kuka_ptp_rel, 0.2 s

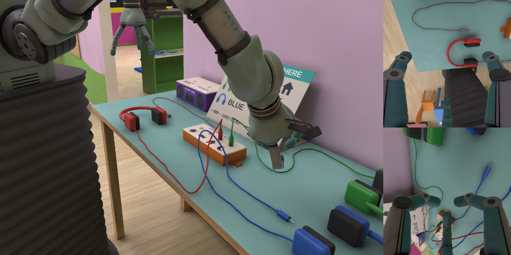R joints 16 123 -79 97 15 23 -70, 243 -713 869, 54 -10 -83, -62 62 -48, 29, tips 0 -22 133, 20 11 133, -20 11 132. L joints 104 2 -87 78 -117 119 -53, 488 -63 996, 0 0 -100, 0 -100 0, 142, tips 0 82 147, 71 -41 147, -71 -41 147. Torso joints 282. Camera -374 -880 1196, 77 50 -40, 55 -84 0

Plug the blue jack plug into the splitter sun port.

R: PTP_REL {A1 -15.44, A2 -1.01, A3 6.48, A4 -6.36, A5 -7.99, A6 6.64, A7 2.44}
R: GRIP(29.2)
L: PTP_REL {A1 0.08, A2 0.02, A3 0.03, A4 0.04, A5 0.04, A6 0.06, A7 0.00}
